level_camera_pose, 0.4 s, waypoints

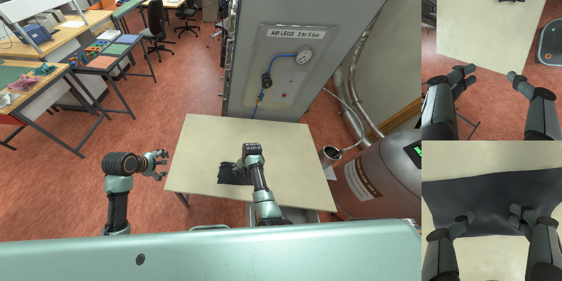R 179 777 324, 0 100 0, -100 0 9, 62, tips 0 -40 146, 12 39 146, -12 39 147. L -207 593 282, 24 88 41, 4 41 -91, 55, tips 0 36 145, 12 -35 146, -12 -36 146. Base. Head -3 55. Camera 1591, 0 82 57, 100 0 0
R545694331500600500400500509062t500500500i500500500m500500500 L448648320524588541504541409055t500500500i500500500m500500500 B500500500 E500500

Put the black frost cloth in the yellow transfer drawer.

R545699331500600500400500509062 L448648321524588540505540409055 E499500
